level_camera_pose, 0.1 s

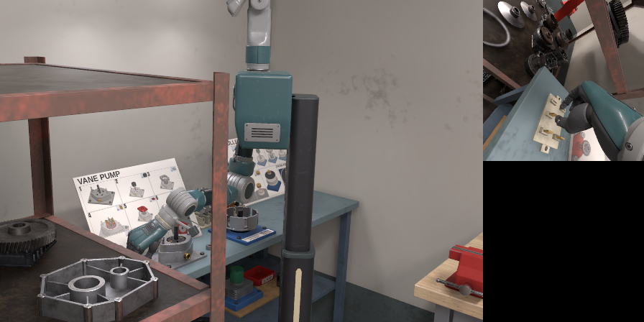R -284 656 1441, -29 93 21, -72 -7 -69, 6, tips 15 32 125, 15 62 125, 7 44 74, -10 40 65, -21 39 60. Base. Camera 706, 1 23 97, 100 -3 0
R429664610471593521428493431006t500500500i500500500m500500500r500500500l500500500 B500500500

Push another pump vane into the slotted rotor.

R429667611471593521428493431006r500500499
